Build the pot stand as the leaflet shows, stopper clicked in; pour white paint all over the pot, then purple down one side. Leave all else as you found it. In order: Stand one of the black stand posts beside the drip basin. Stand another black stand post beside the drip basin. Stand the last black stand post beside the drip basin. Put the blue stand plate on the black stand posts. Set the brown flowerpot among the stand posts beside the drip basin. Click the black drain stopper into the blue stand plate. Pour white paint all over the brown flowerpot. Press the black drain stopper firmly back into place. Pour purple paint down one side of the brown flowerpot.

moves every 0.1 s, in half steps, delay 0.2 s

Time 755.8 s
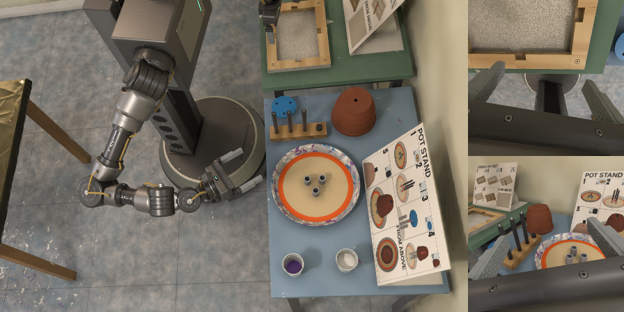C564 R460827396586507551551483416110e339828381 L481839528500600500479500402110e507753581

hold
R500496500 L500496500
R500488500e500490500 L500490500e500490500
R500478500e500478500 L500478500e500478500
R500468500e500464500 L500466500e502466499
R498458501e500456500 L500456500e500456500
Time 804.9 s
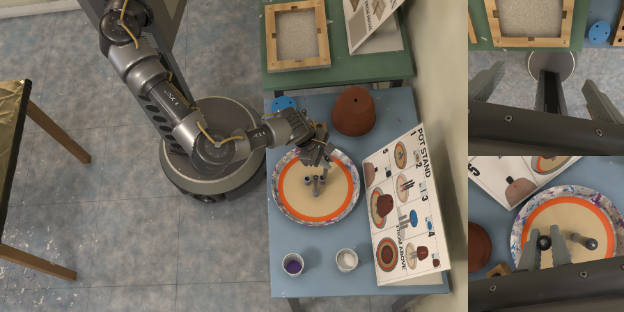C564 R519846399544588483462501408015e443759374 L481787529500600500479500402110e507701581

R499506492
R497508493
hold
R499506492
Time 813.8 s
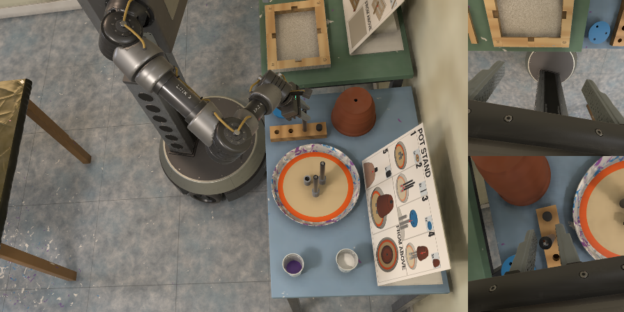C564 R505853447549587500501500400028e451771388 L481787528500600500479500402110e507701581

R501500502
R500500500500500500472
R500500500
hold
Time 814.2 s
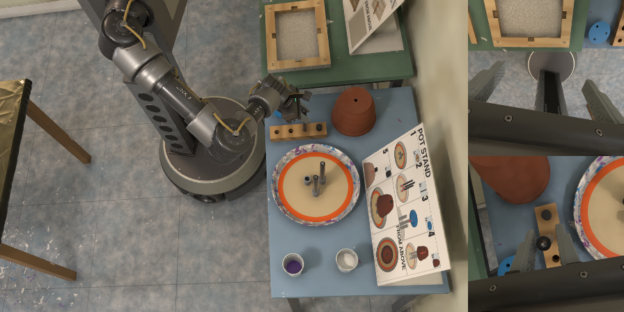C564 R505854447549587500501500400028e451772388 L481787529500600500479500402110e507701581

hold
hold
hold
R500480500e507486497
R500460500e513474495
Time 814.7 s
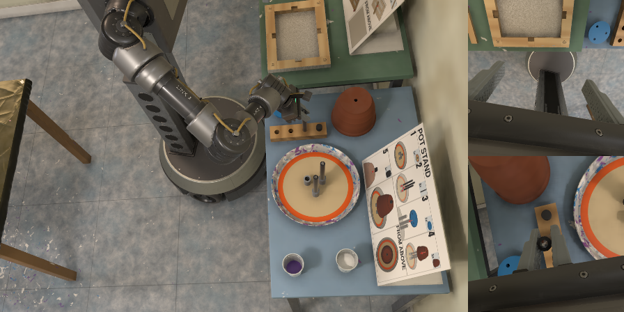C564 R505854447549587500501500400015e451772388 L481787529500600500479500402110e507701581

R500442500
R499440498
R501444487500504500500
R500458468500508500500
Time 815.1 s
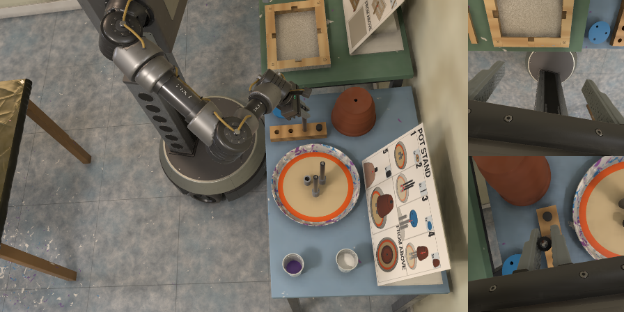C564 R505846447549587500501500400015e453766387 L481787528500600500479500402110e507701581

R499478438500514500500
R498496410500522500500
R498504393500526500500
R496504387500526500500
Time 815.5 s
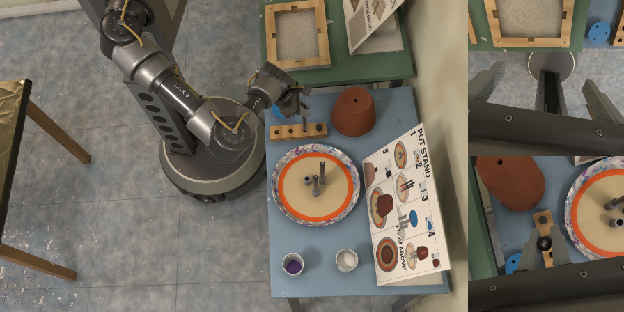C564 R505839439549587497494500400015e450762381 L481787529500600500479500402110e507701581

R495504386500528500500
R496504387500528500500e453480459
R497504396500526500500
R497506406500522500500
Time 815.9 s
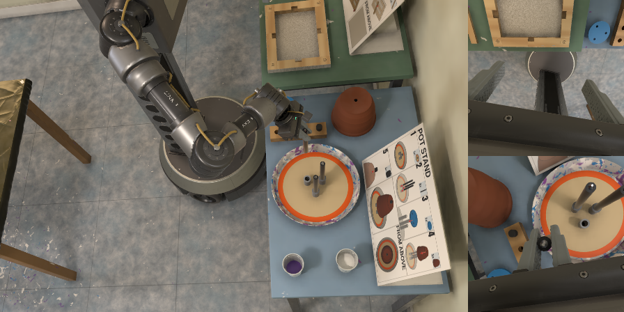C564 R504840416547587488475500403015e439759371 L481787528500600500479500402110e507701581

R497516434498516501500
R497524465
R499520487
R499508498499502498500
